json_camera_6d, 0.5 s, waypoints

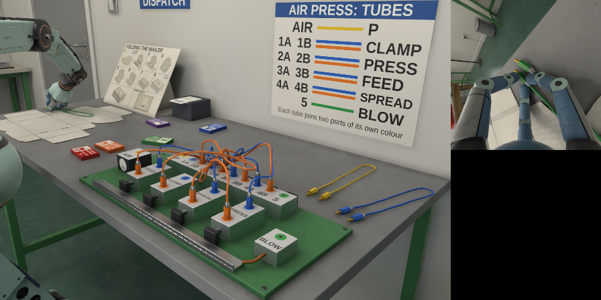R -763 -189 1719, -63 53 57, 60 80 -7, 13, tips 0 -21 147, 11 3 144, -11 3 144. Base. Camera 406, 0 -94 -34
{"arm": {"position": [-0.763, -0.189, 1.719], "rotation": [0.488, -0.300, 0.820, 0.601, 0.796, -0.067], "gripper": 0.013, "thumb": [0.000, -0.021, 0.147], "index": [0.011, 0.003, 0.144], "middle": [-0.011, 0.003, 0.144]}, "base": [0.000, 0.000, 0.000]}

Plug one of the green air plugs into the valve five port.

{"arm": {"position": [-0.764, -0.218, 1.708], "rotation": [0.487, -0.296, 0.822, 0.600, 0.797, -0.069], "gripper": 0.000, "thumb": [0.000, -0.021, 0.146], "index": [0.001, 0.003, 0.141], "middle": [-0.002, 0.003, 0.141]}, "base": [0.000, 0.000, 0.000]}
